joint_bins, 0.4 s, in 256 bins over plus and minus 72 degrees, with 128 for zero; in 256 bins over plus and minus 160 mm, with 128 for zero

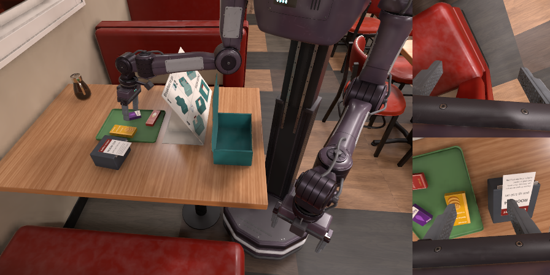R joints 7 -4 52 92 17 -83 -2, 360 -527 185, 18 -6 -98, 91 38 14, 73. L joints 3 0 0 86 -7 -89 7, 468 217 164, 0 0 -100, 0 100 0, 110. Torso joints 945. Base. Camera 847 229 835, -57 -44 -69, -58 81 -4

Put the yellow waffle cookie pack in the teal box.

135 144 138 93 121 148 124 169 128 128 128 128 128 128 128 255 128 128 128 128
